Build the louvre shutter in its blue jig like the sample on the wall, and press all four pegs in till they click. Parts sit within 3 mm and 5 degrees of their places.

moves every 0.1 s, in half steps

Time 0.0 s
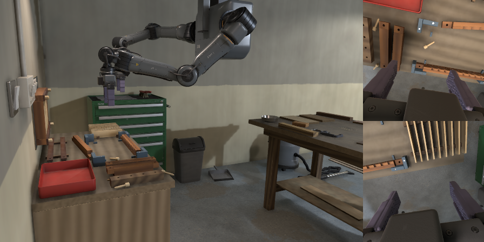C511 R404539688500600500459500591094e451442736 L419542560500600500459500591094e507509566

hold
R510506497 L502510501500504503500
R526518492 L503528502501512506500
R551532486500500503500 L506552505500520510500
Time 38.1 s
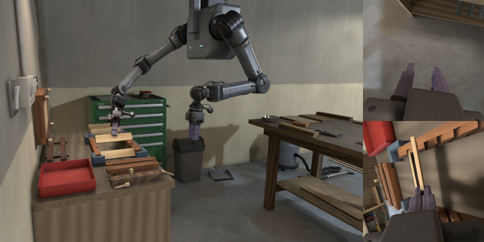C511 R413591597505571430470568567005e437500704 L516584567492599492461504592034e601519609

R509528479494500498500
R503514492
hold
hold
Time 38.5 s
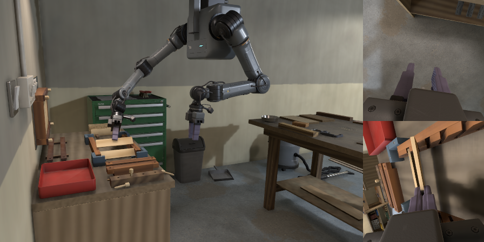C511 R415595594506569428471570565005e439503700 L516584567492599492461504592034e601519609

hold
R501506496e500500493
R504514488498502499500e503504482
R509520479
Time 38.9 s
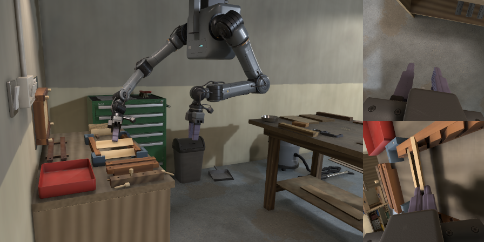C511 R415597593506568427472571564005e439503698 L516584567492599492461504592034e601520609

R511528476
R512530474
R512528474
R509522479
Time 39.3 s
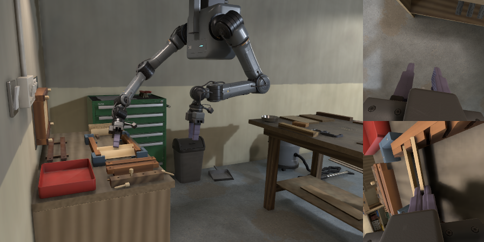C511 R418603587506568427472571564005e443506689 L516584567492599492461504592034e601520609

R507518485
R505510491
hold
hold
R499500502500500500510
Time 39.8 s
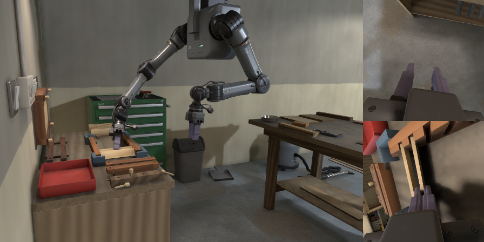C511 R419605585506568427472571564005e446508685 L516584567492599492461504592034e601520609

R500500500500500500509
hold
hold
R498496503
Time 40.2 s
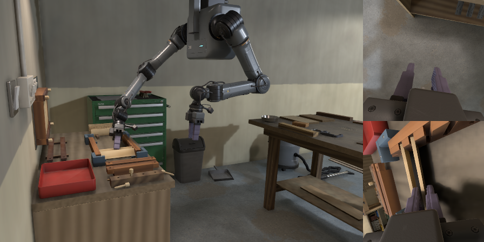C511 R419605585506568427472571564014e446508685 L516584567492599492461504592034e601520609

R493484515
R486470532502500501500
R473468562508500503500
R464474586514498505504e463464578
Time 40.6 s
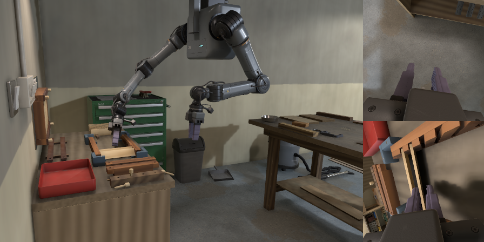C511 R414599596504571430470568567014e441505696 L516584567492599492461504592034e601520610

R460484598518498509500e466460570
R459494602523500510500e474462563
R460498605523500510500e481464558
R457498606523500510500e484466553
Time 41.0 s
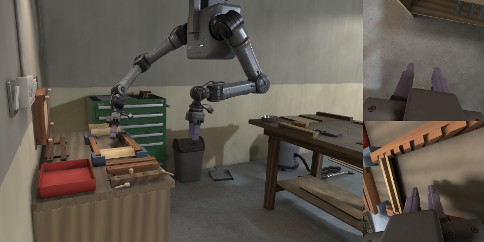C511 R406597616499581441466555576018e435496711 L516584567492599493461504592034e601519609

R457498606524500511500e486466547
R458498604524500511500e489468544
R458498604525500509500e491468541
R458498607525500509500e494470538
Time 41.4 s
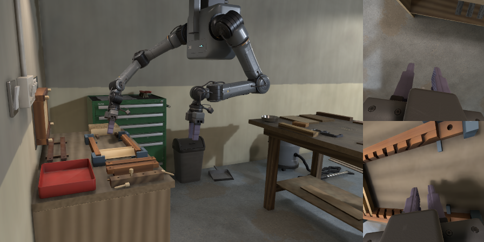C511 R396597640492590457462537585018e432489721 L516584567492599493461504592034e601520610

R458496604523500510500e494472534
R457496606524500511500
R457496606524500511500
R459494602523500510500
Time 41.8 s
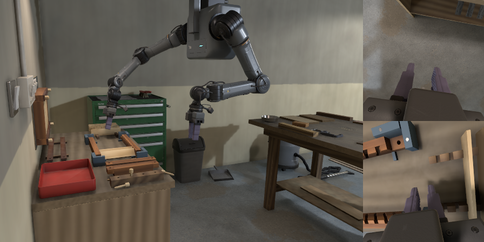C511 R387596663484595474460518590018e432483729 L516584567492599492461504592034e601519609

R463496595521500509500
R468496581520500507500e498480516
R475496559515500507500
R484498538509500505500
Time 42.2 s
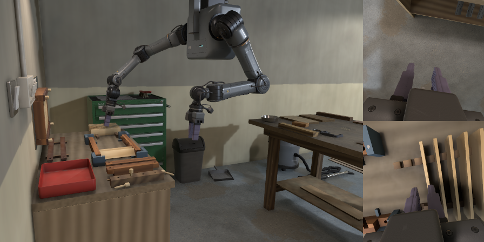C511 R379595682478597488459502591018e432479733 L516584567492599492461504592034e601520610

R494500518
R499500504
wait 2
R500500500
R500504500
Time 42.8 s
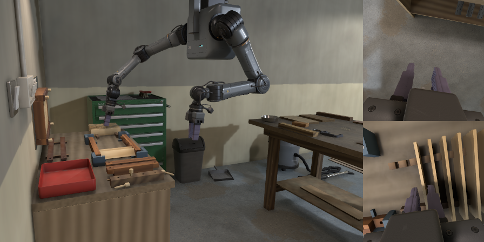C511 R379595683478597489459501591018e432479734 L516584567492599492461504592034e601520610

R500520500502500501500
R500536500
R501538498
R501528498
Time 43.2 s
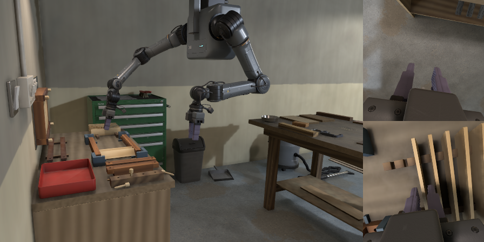C511 R379601683477597490459500591018e432483731 L516584567492599492461504592034e601520609

R500514500
hold
R500500500
R500500500500500500482
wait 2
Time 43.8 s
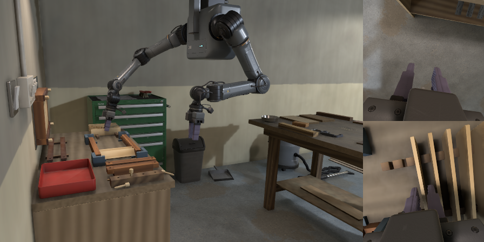C511 R379603683477597490459500591018e432484730 L516584567492599492461504592034e601520610

hold
hold
hold
R500496500
R500478500
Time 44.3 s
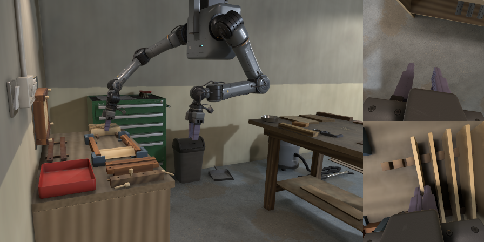C511 R379603683477597490459500591005e432484730 L516584567492599492461504592034e601520610

R498454499
R502430491498500499500e495456529
R510418477495500496500e495452529
R523442444486500492500e497476513
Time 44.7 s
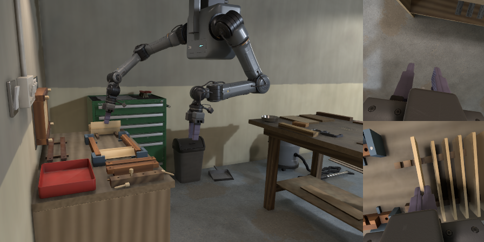C511 R380588681478597488459502591005e432476736 L516584567492599493461504592034e601519609

R535476411476500489500e496502492
R543498394474500488500
R542502393474500488500
R540504395473500489500
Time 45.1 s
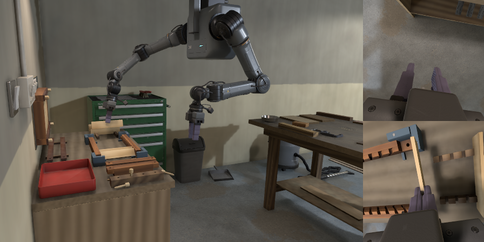C511 R389586659487595471460522589005e431478732 L516584567492599492461504592034e601519609

R541504398471500488500e499526472
R542504396471500488500e499526469
R540502395473500489500e501530466
R542500396474500488500
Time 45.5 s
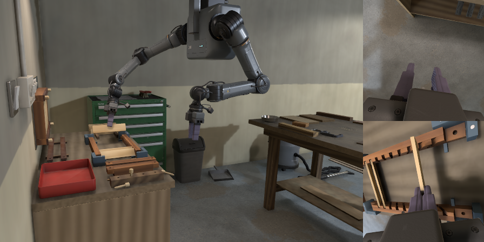C511 R398587636495587451463544582005e431485725 L516584567492599492461504592034e601520609

R544502397473500486500
R541504398473500489500
R540510402475500491500
R535522416477500490500e516538447
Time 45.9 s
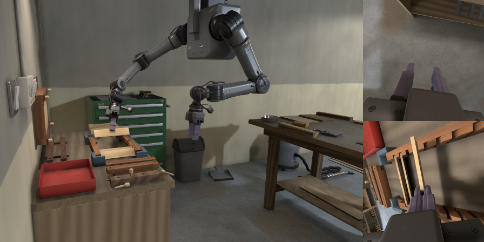C511 R407588613502576435468562571005e434494715 L516584567492599492461504592034e601520609

R526534434482500491500
R516534459488500496500
R509526479494500498500
R502514494
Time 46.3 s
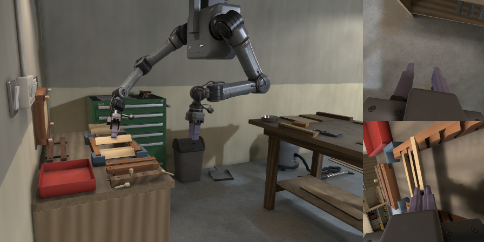C511 R411595603506569428471571565005e437500705 L516584567492599492461504592034e601519609

hold
R500500500
hold
R501500498
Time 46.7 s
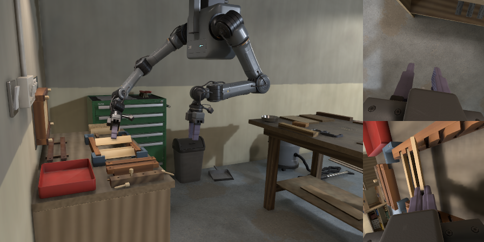C511 R411595602506569428471571565005e438501705 L516584567492599492461504592034e601519609

R502506494
R504512488
R509520479497500500500
R511526476
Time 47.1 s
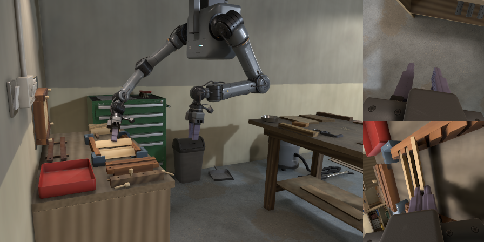C511 R413599599506568427471571564005e439503701 L516584567492599492461504592034e601519609

R512528474
R509528475
R510524477
R509518485
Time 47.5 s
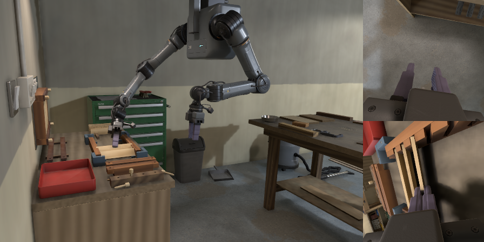C511 R415604594506568427471571564005e443506693 L516584567492599492461504592034e601519609

R503510492
hold
R500500500
R500500500
R500500500500500500510
R500500500500500500509
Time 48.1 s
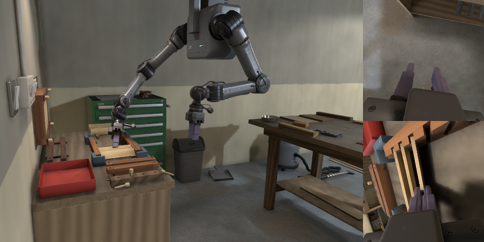C511 R415605593506568427471571564005e444507691 L516584567492599492461504592034e601519609

hold
hold
hold
hold
